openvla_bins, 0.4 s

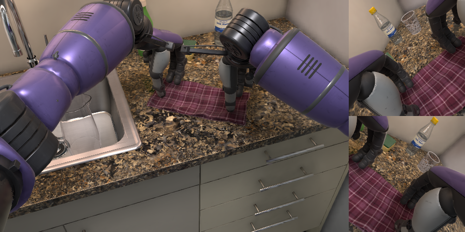R 179 -58 1076, 4 75 66, 26 -65 72, 47, tips 26 45 218, 41 118 219, 11 120 218, -17 70 115, -37 68 104. L -22 -105 1139, 4 75 66, -47 59 -65, 53, tips 26 -42 218, 41 -120 219, 11 -121 219, -17 -71 115, -38 -68 104. Camera 713, -4 -74 -67

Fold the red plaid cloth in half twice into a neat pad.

127 122 122 128 128 128 83 128 127 128 129 130 128 129 129 129 128 128 128 128 128 128 128 122 123 128 128 128 86 128 128 128 128 127 128 128 128 128 128 128 128 128 128 128
